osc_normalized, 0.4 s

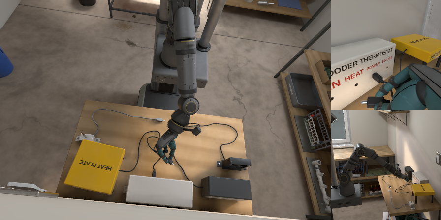R 600 2 65, 61 26 -75, 40 -92 0, 0, tips 10 28 104, 18 44 106, 6 37 53. Base. Camera 754 -69 751, -46 6 -89, -8 99 11

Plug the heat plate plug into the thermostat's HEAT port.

[0.114, 0.014, -0.044, 0.005, 0.003, -0.419, 1.00, 0.010, -0.047, 0.020, -0.002, 0.040, 0.019, 0.000, 0.002, 0.005, 0.000, 0.000, 0.000]
